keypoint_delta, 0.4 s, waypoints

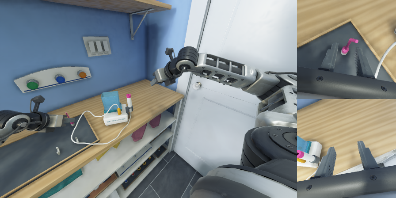R 43 205 471, -38 66 65, 86 0 50, 44. L -406 361 359, 1 69 72, 100 0 -2, 33. Camera 418, 0 55 84, 100 0 0

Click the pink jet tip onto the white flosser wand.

R500500500 L501517511498500501498500500
